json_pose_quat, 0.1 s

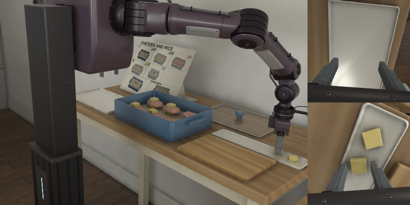R 487 -493 26, 0 0 -100, -90 -44 0, 44. L 374 350 153, 0 0 -100, -100 1 0, 76. Base. Camera -621 -1003 560, 66 68 -31, 73 -69 2
{"right": {"position": [0.487, -0.493, 0.026], "rotation": [0.000, -0.848, 0.530, 0.001], "gripper": 0.044}, "left": {"position": [0.374, 0.350, 0.153], "rotation": [0.000, 0.704, -0.710, 0.000], "gripper": 0.076}, "base": [0.000, 0.000, 0.000]}

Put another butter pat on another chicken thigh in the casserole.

{"right": {"position": [0.487, -0.493, 0.022], "rotation": [-0.002, -0.846, 0.533, -0.003], "gripper": 0.026}}
